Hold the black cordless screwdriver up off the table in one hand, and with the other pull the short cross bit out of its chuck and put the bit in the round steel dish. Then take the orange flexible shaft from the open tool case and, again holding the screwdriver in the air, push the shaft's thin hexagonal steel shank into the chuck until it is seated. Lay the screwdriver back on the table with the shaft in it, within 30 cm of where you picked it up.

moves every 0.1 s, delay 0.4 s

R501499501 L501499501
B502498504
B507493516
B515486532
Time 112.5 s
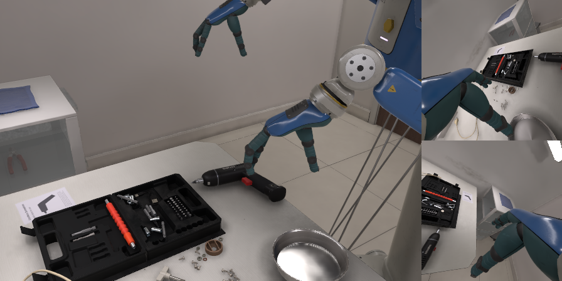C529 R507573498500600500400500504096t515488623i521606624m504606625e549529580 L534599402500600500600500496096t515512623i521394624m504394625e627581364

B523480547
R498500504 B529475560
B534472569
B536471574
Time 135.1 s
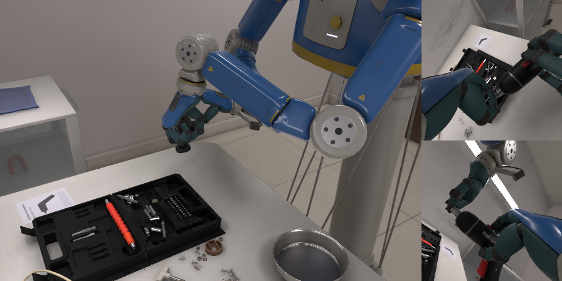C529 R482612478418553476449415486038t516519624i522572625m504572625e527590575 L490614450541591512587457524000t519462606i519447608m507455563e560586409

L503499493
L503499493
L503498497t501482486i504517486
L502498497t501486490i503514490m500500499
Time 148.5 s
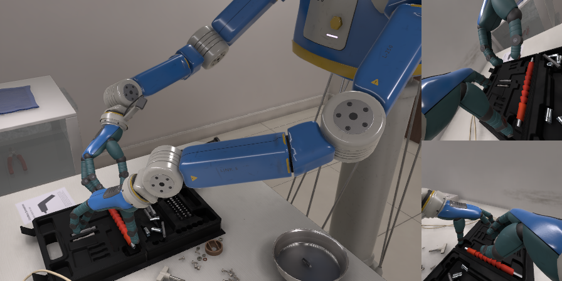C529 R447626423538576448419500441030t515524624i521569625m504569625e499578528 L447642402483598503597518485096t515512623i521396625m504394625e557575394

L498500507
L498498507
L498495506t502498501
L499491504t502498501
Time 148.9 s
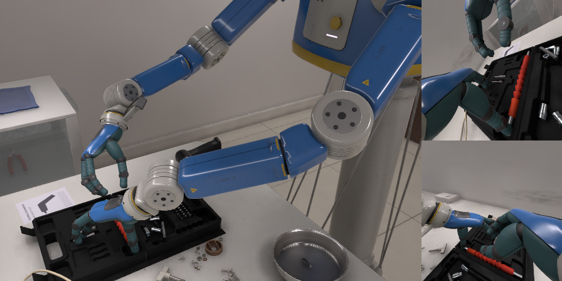C529 R447626423538576448419500441030t515524624i521569625m504569625e499578528 L446647403483598503597518485096t514513623i521396625m504394625e555575397

L499488503t502498501
L500485503
L499482505
L498480506t502498501
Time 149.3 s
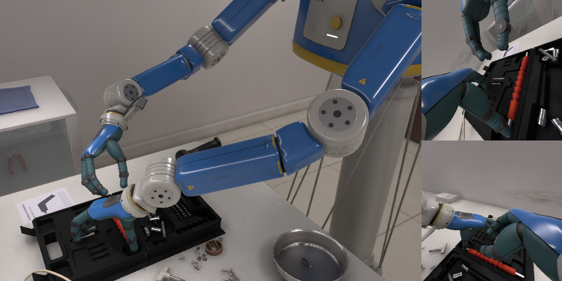C529 R447626423538576448419500441030t515524624i521569625m504569625e499578528 L445647405483598503597517485096t514513622i521396625m504394625e555575397

L497478508t503498501
L497477507
L497481506
L498486505
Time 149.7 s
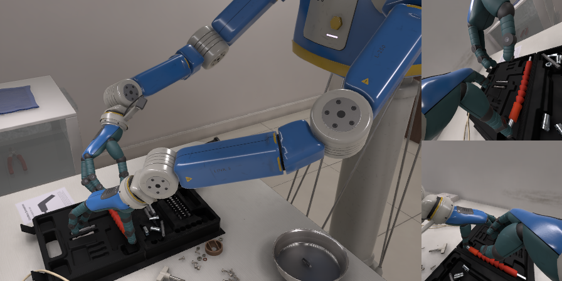C529 R447626423538576448419500441030t515524624i521569625m504569625e499578528 L445641406483598503597518485096t514513623i521396625m504394625e555574395

hold
hold
hold
R502502499
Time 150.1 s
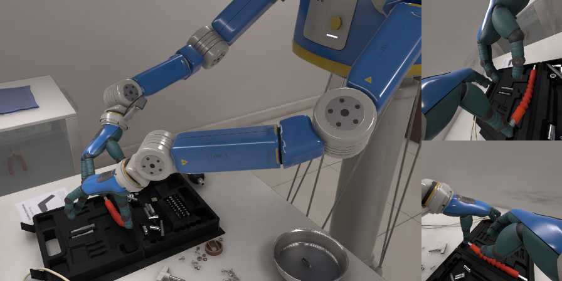C529 R447626423538576448419500441030t515524624i521569625m504569625e499578528 L443634408483598503597518485096t516512623i521396625m504394625e555573394

R504506496 L501498501t501498500
R507513492
R509518489 Lt500499500
R509521488
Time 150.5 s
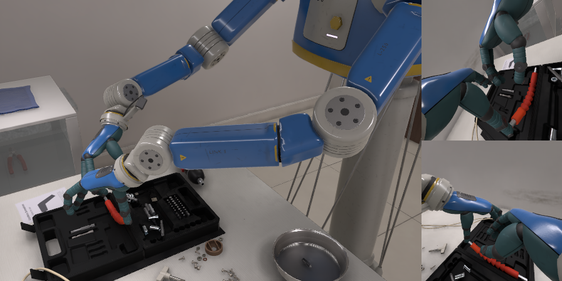C529 R447626422538576448419500441030t515524624i521569625m504569625e499578527 L443633409483598503597518485096t516512623i521396625m504394625e555573394

R510520488
R509517489
R508514491 Lt501500500
R506509494
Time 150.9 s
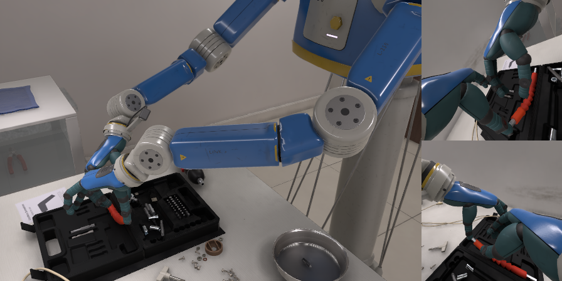C529 R450633418538576448419501441030t515524624i521569625m504569625e502579522 L443633409483598503597518485096t516511623i521396625m504394625e555573394

R504505497
Lt501500500
Lt500499500
Lt500499500
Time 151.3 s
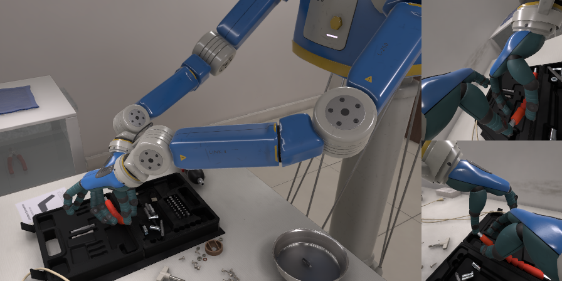C529 R453640414538576448419500441030t515524624i521569625m504569625e504579516 L443633409483598503597518485096t516512623i521396625m504394625e555573394

hold
Lt500500499
hold
Lt501499500
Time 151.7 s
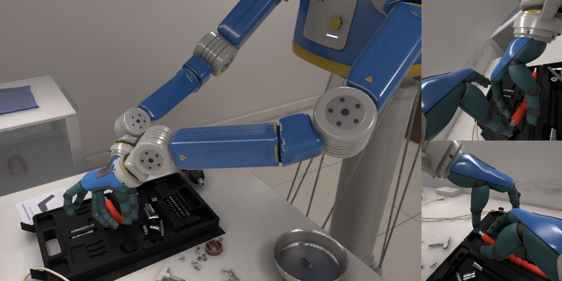C529 R453641414538576448419500441030t515524624i521569625m504569625e504579515 L443633409483598503597518485096t515512623i521396625m504394625e555573394

R502497501 Lt502496501
Lt502495502
hold
R501498502 Lt501497501
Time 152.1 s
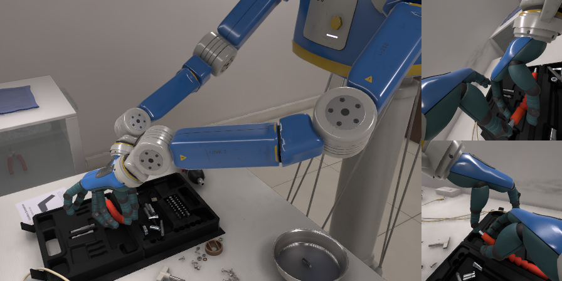C529 R453641414538576448419500441030t515524624i521569625m504569625e504579515 L443633409483598503597518485096t515512622i521396625m504394625e555573394

hold
hold
hold
Lt502499500
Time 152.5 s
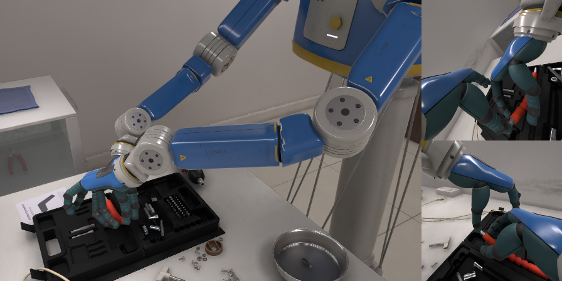C529 R453640414538576448419500441030t515524624i521569625m504569625e504579515 L443633409483598503597518485096t515509623i521396625m504394625e555573394

hold
Rt500505500i500495500m500496500
hold
Rt500505500i500495500m500496500
Rt500504500i500495500m500496500
Rt500504500i500495500m500496500
Rt500504500i500501500m500496500
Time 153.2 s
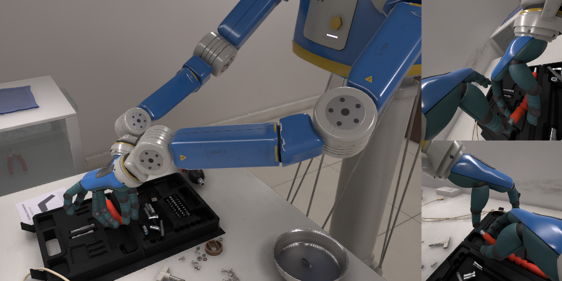C529 R453640414538576448419500441025t515527624i521567625m504567625e504579515 L443633409483598503597518485096t515508623i521396625m504394625e555573394

Rt500504500i500501500m500496500 Lt501498501
Rt499504500m500496500
Rt499501500i500499500m499500500
Rt500506498i500495499m500498499
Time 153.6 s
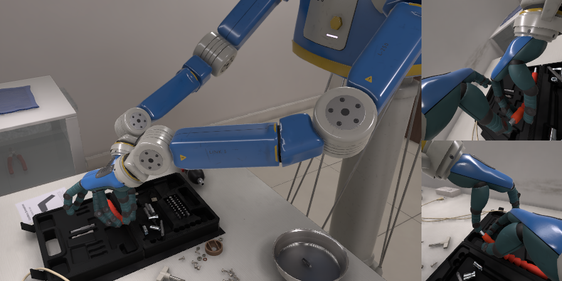C529 R453640414538576448419500441015t516532624i521562626m504562625e504579515 L443633409483598503597518485096t516509623i521396625m504394625e555573394

Rt501513495i499490497m500496498 Lt501499500
R501498501t502518493i499488496m501494497
Rt502516494
Rt502516494i500488496m500493497
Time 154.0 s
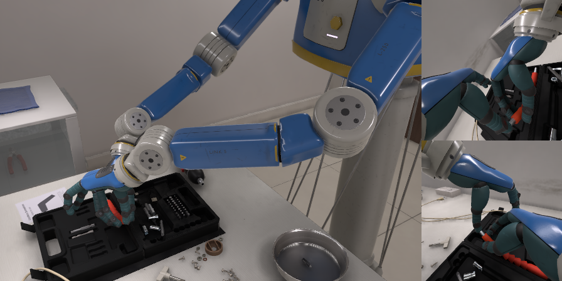C529 R453640414538576448419500441013t515534625i521563626m504561626e504579515 L443633409483598503597518485096t516508623i521396625m504394625e555573394

hold
hold
hold
hold
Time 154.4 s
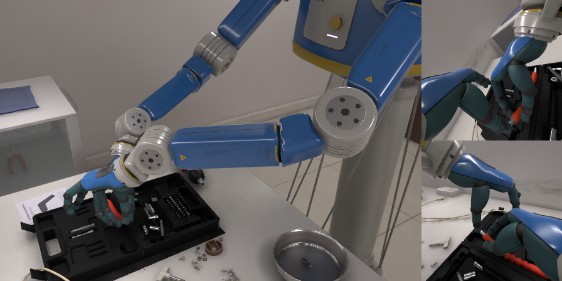C529 R453641414538576448419500441009t516537624i521561625m504560625e504579515 L443633409483598503597518485096t516508623i521396625m504394625e555573394

hold
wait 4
L502497499t500499500
L505496495e501496494
R501495501502500502500 L510493488
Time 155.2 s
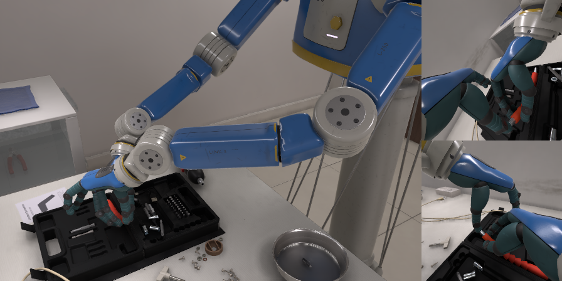C529 R453640414538576448419500441009t516536624i522561625m504560625e504579515 L443633409483598503597518485096t516509623i521396625m504394625e555573394

R502491501505500503500 L516490482t499492503i500505501m500506500
R502484501508500506500 L525489475t499482502i500512501m500512500
R502479502512501508500e487492510 L532488469t499485501m500512500
R503475501514501510500 L537486466t500492499i500507498m500512500
R503473501515501511500 L539486465t500494499i500506499m500512500
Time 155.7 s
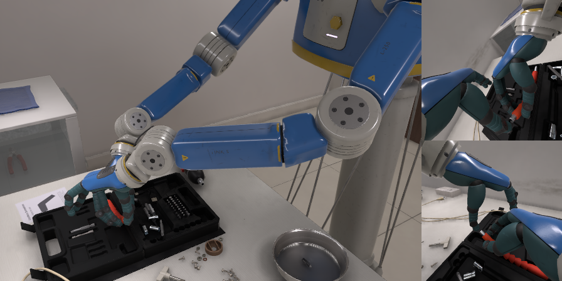C529 R453640414537578449419500441009t516536624i522561625m504560625e504579516 L445631405483598503597518485096t516508623i521396625m504394625e559572389

R502473500516501511500 L539486464t500490500i500510500m500512500
R502473501516501511500 L539487465t500489500i500512500m500512500
R502473500516500511500 L541487468500499499500t500490500i500511500m500512500
R503474501516500511500 L543489473500496498500t500492500i500512500m500511500
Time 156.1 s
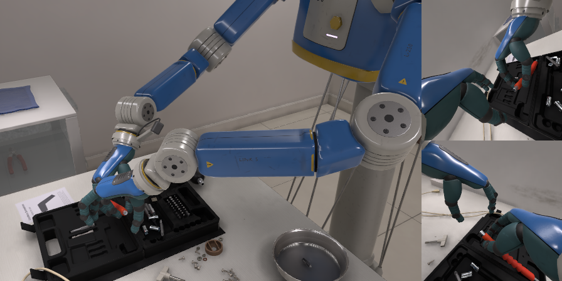C529 R454632414527589463419501442009t516536624i522561625m504560625e499576520 L458627393482598503597518485067t515492625i521410625m504410625e573570378

R507477502514501510500 L546492482500492497500t500497499i500503499m500501499
R515481504512501509500 L549495491501488497500t501483496i500512498m500505499
R528488506508500506500 L552497497501485496500t500496499i500505499m500502500
R540493507505500503500 L554497500501483495500t502484496i500513498m500508499
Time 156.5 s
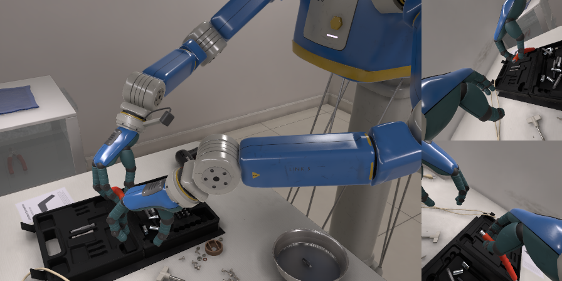C529 R454623415512598484418501443009t516536624i522561625m504560625e496571516 L474622378483598503598517486040t515480625i521424626m504425625e590565370

R548499509502500501500e507512508 L554498502500482495500t500502501i500500501m500501500
R552501509e508514508 L554498503500482495500t499508502i500495501
R554503510 L555499502501482495500m500498501
R554503510 L553499501501482495500
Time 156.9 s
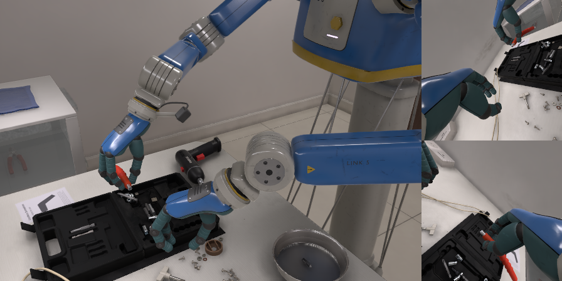C529 R461617417501600498417500444009t516536624i522561625m504560625e496571515 L494621374487599501599513504022t515469623i521434624m504430625e609563368

R554502509 L551499501501483495500
R554504509 L547499502501484495500
R552507508e515513499 L537499501500488496500
R550513508501500500500 L525499501500492498500
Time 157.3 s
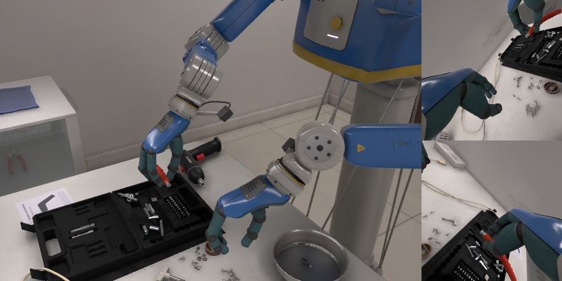C529 R481618420500600499417500444009t516536624i522561625m504560625e500577519 L517620374494600500596506528028t515474624i521431625m504431625e627561370

R546522507 L512499501500496499500
R543529505
R540533504
R539534503
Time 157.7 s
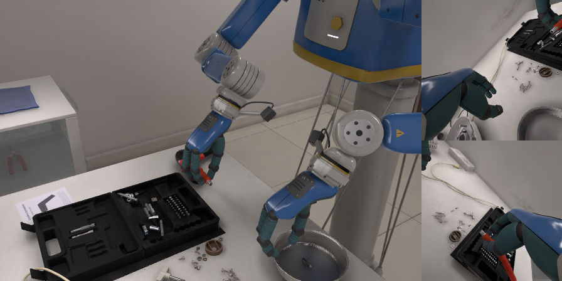C529 R503620423500600499417500444009t516536624i522561625m504560625e507584520 L534620375499600500588501547030t515475624i521431625m504431625e639558374

R533534503e519511497
R527533500e516508496
R517531498
R511528497
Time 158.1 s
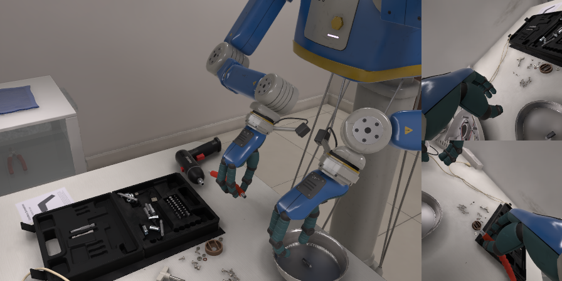C529 R520633425500600500417500444009t516536624i522561625m504560625e517590520 L536621375500600500587500549030t515475624i521431625m504431625e639558374

R506522497
R504517498
R502510499
R501505500
